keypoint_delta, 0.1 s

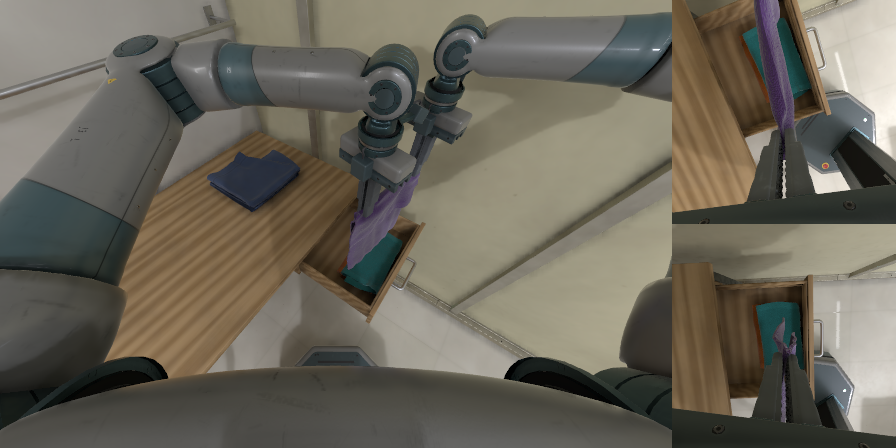R 200 391 449, -1 100 1, 69 1 -72, 5. L 66 391 318, -1 100 1, 70 1 -72, 5. Base. Head 0 54. Camera 1483, 0 82 58, 100 0 0

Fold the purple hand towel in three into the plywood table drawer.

R514513513504501492501500502 L528513495501499502504500492 B500500500 E500500
